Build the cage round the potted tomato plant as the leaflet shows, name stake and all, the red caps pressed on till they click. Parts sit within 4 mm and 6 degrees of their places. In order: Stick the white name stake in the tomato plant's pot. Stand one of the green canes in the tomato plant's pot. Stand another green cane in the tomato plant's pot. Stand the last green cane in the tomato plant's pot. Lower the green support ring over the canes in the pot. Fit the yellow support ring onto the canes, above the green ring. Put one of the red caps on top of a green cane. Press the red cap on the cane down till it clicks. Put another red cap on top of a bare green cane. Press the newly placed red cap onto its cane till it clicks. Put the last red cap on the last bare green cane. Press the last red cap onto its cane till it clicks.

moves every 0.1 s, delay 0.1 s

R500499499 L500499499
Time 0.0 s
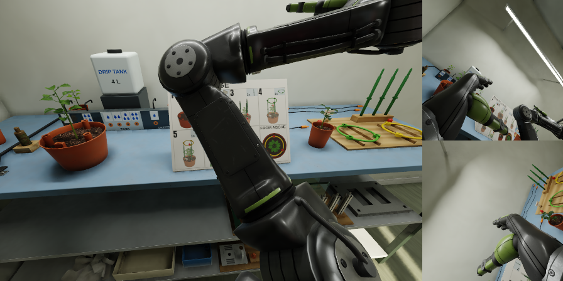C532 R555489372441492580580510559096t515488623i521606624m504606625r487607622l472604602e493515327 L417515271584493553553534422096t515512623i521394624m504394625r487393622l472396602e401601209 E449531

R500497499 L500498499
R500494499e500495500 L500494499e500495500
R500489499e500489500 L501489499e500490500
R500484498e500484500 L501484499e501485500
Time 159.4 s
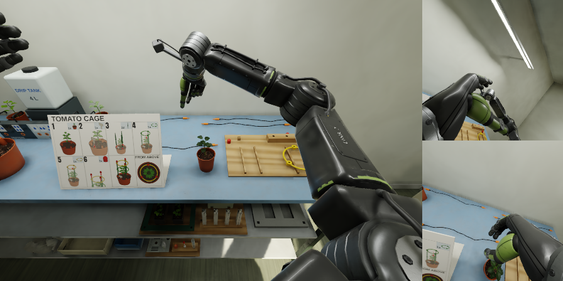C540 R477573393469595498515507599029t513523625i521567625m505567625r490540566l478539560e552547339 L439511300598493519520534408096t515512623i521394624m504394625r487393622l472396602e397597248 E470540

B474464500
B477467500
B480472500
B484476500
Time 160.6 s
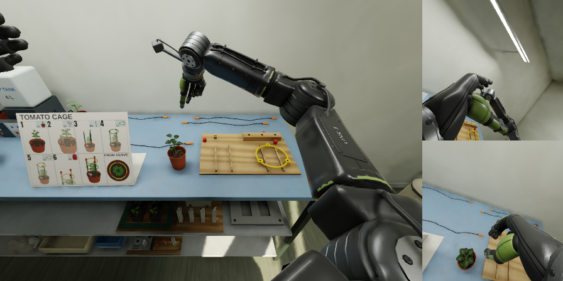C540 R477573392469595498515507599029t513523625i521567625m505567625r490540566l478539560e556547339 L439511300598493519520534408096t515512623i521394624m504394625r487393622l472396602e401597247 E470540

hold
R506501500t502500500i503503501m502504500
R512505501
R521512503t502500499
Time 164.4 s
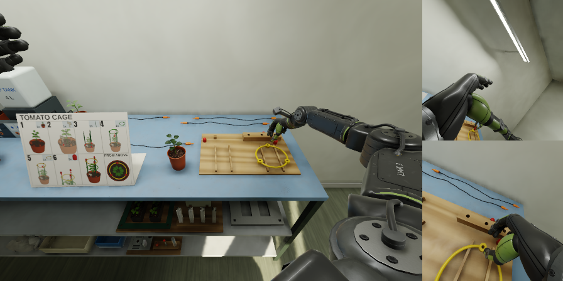C540 R575632414474596498507504600032t515523624i523570626m507571625r490540566l478539560e600565318 L439511300598493519520534408096t515512623i521394624m504394625r487393622l472396602e400597247 E470540

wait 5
R498504497
R497509496500500499500
R495515496
R495518496500500499500
R495518496
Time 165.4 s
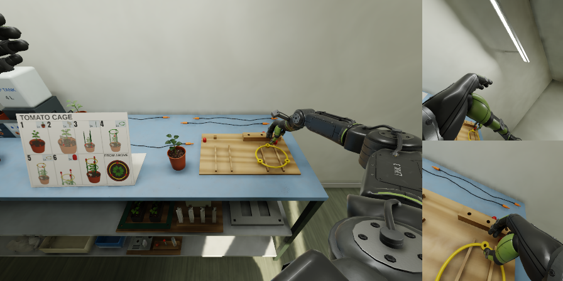C540 R574636414474597498507504600032t515523624i523570626m507571625r490540566l478539560e599566319 L439511300598493519520534408096t515512623i521394624m504394625r487393622l472396602e400597247 E470540

R496514497
R497509498
R498504498
R499501498
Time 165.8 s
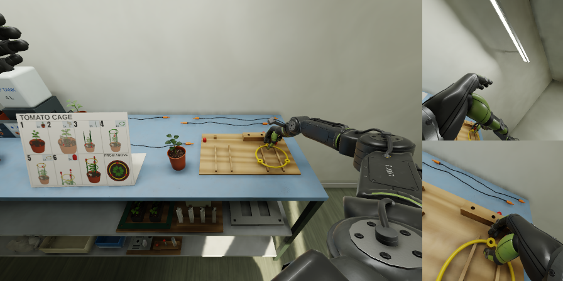C540 R573643413475597498507504600032t515523624i523570626m507571625r490540566l478539560e597569319 L439511300598493519520534408096t515512623i521394624m504394625r487393622l472396602e400597247 E470540

hold
hold
hold
Rt501511500i498492500m497490500
hold
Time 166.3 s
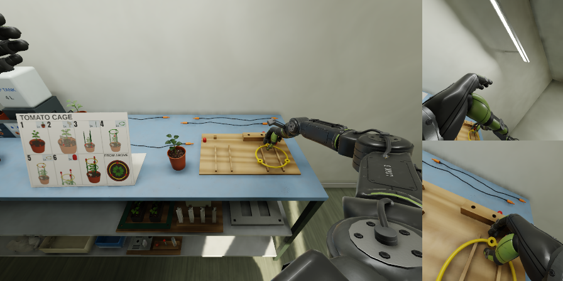C540 R573643413475597498507504600032t515523624i523570626m506570625r490540566l478539560e597569319 L439511300598493519520534408096t515512623i521394624m504394625r487393622l472396602e400597247 E470540

Ri498491500m498491500
Rt500505500m500494499
Rt500507499i499496499m501492498
Rt500511499i499494499m501490497
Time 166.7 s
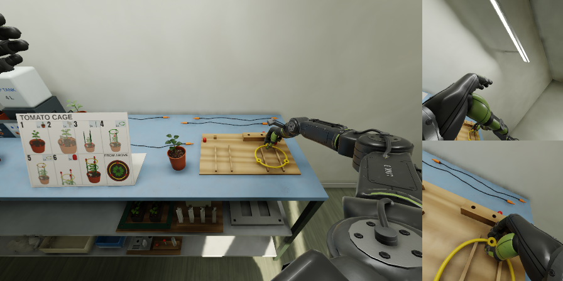C540 R573643413475597498507504600016t516530625i521562626m504562626r490540566l478539560e597569319 L439511300598493519520534408096t515512623i521394624m504394625r487393622l472396602e400597247 E470540

Rt500514498i500493498m501488496
Rt500517496i500492498m501487495
Rt500521493i500493497m501487493
Rt499519494i500494497
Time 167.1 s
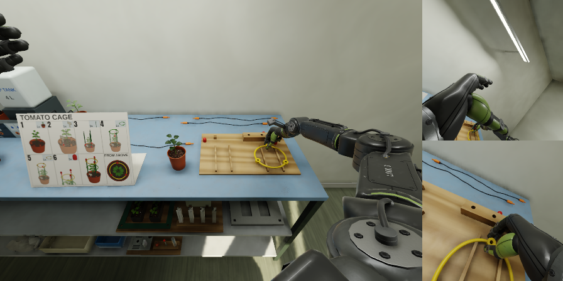C540 R573643413475597498507504600014t517530626i521559626m505560626r490540566l478539560e597569319 L439511300598493519520534408096t515512623i521394624m504394625r487393622l472396602e400597247 E470540

hold
hold
R499495499
R499491499
R500485499
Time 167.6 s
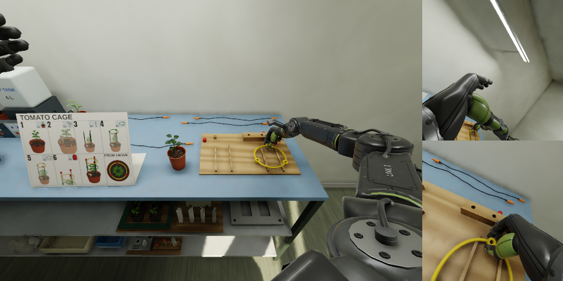C540 R573643413475597498507504600014t517531626i522559625m505560626r490540566l478539560e597569319 L439511300598493519520534408096t515512623i521394624m504394625r487393622l472396602e400597247 E470540

R500482498
R499483498
R499488499
hold
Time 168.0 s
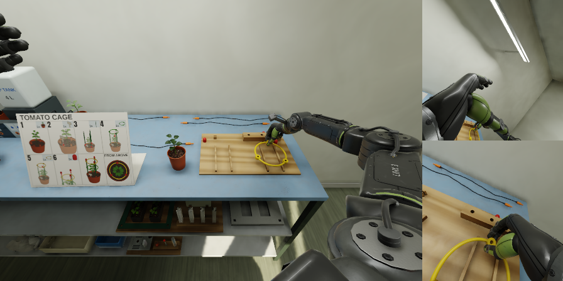C540 R573637413475597498507504600014t517530626i522559625m505560626r490540566l478539560e599567318 L439511300598493519520534408096t515512623i521394624m504394625r487393622l472396602e400597247 E470540

R500497499
hold
hold
hold
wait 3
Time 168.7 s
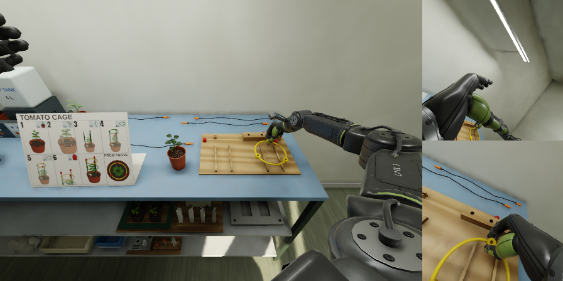C540 R573636413475597498507504600014t517530626i522559625m505560626r490540566l478539560e599566318 L439511300598493519520534408096t515512623i521394624m504394625r487393622l472396602e400597247 E470540

hold
R495494497
R490489496500499499500
R482481495
R474475493
R469470492499499499500
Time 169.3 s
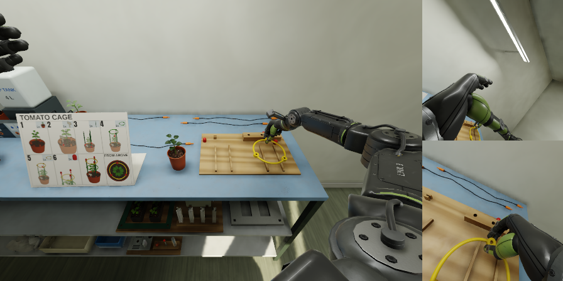C540 R568632412476597498506504600014t517530626i522559625m505560626r490540566l478539560e600565318 L439511300598493519520534408096t515512623i521394624m504394625r487393622l472396602e400597247 E470540

R467468491
R466467491
R466468491499499500500
R466468491499498499500
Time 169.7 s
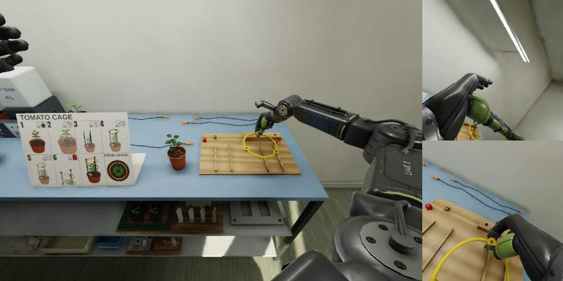C540 R555619409477597497506504600014t517530626i522559625m505560626r490540566l478539560e600562318 L439511300598493519520534408096t515512623i521394624m504394625r487393622l472396602e400597247 E470540

R466468491e491492509
R466468491
R466467491499499499500
R466468491
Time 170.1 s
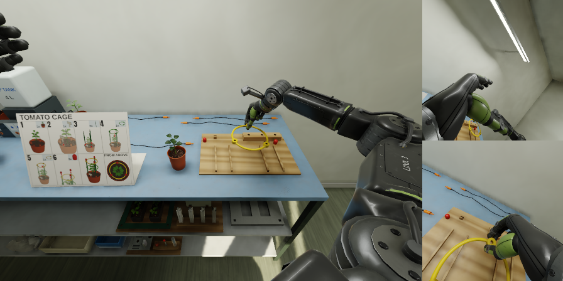C540 R540606406478597496504505600014t517530626i522559625m505560626r490540566l478539560e597559321 L439511300598493519520534408096t515512623i521394624m504394625r487393622l472396602e400597247 E470540

R466467491
R466468491499499500500
R466467491499498499500
R467468491
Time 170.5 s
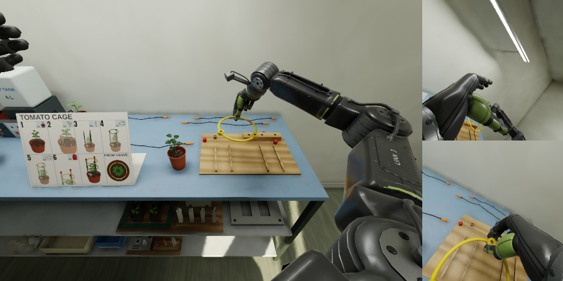C540 R526592402478597495503506600014t517530626i522559625m505560626r490540566l478539560e590556327 L439511300598493519520534408096t515512623i521394624m504394625r487393622l472396602e400597247 E470540

R467468491
R466468491499499499500
R466468491e473484511
R466467491500499499500
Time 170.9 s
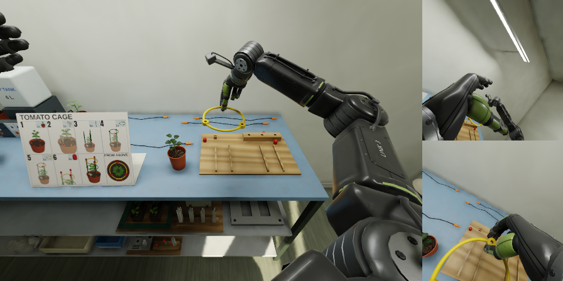C540 R512579399480598493502507600014t517530626i522559625m505560626r490540566l478539560e580552332 L439511300598493519520534408096t515512623i521394624m504394625r487393622l472396602e400597247 E470540

R468469491500499499500
R472473492
R479480494499499500500
R488487496
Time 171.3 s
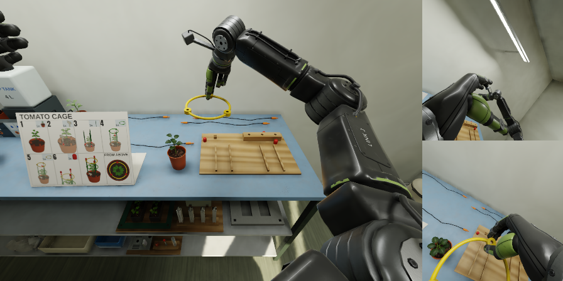C540 R498566396481598493501508600014t517530626i522559625m505560626r490540566l478539560e568545336 L439511300598493519520534408096t515512623i521394624m504394625r487393622l472396602e400597248 E470540

R495493497
hold
hold
hold
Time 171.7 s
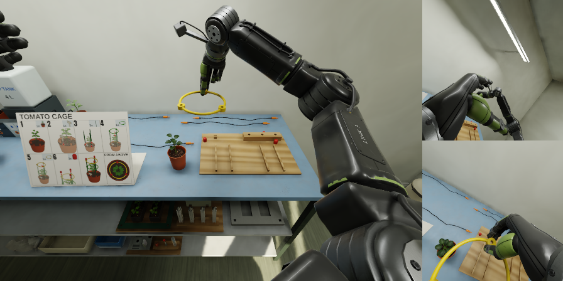C540 R495563395481598492500508600014t517530626i522559625m505560625r490540566l478539560e565543336 L439511300598493519520534408096t515512623i521394624m504394625r487393622l472396602e400597247 E470540

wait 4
R500499498
hold
hold
hold
B501501500
B503504500
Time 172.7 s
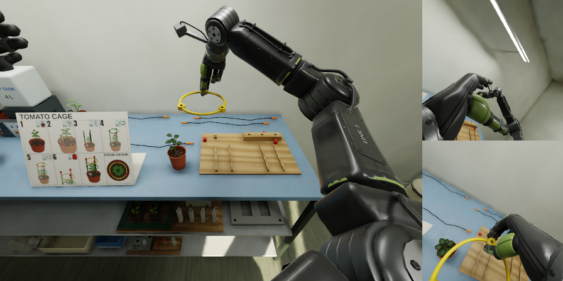C540 R495563395481598492500508600014t517530626i522559625m505560625r490540566l478539560e565543336 L439511300598493519520534408096t515512623i521394624m504394625r487393622l472396602e400597247 E470540

B506509500
B509514500
B513519500
B516523500
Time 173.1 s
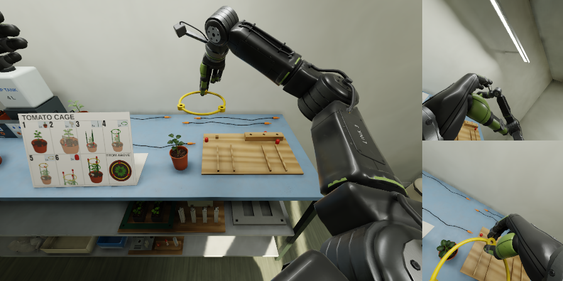C540 R494563395481598492500508600014t517530626i522559625m505560625r490540566l478539560e563543337 L439510300598493519520534408096t515512623i521394624m504394625r487393622l472396602e399597247 E470540

R499499499 B519527500
B522532500
B525536500
B527539500
